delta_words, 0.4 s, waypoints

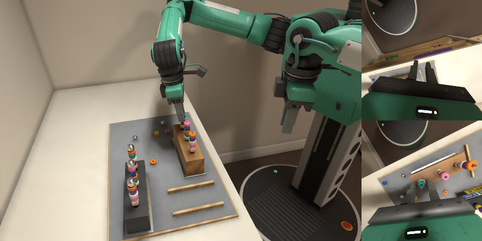R -11 448 679, 17 99 -1, -2 -1 -100, 32. L 238 346 469, -1 100 0, -22 0 -98, 20. Camera 587, -2 57 82, 100 3 0

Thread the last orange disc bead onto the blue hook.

R left 7 up 36 near 6 cw 2 tipleft 1 open 4 L right 0 tipaway 0
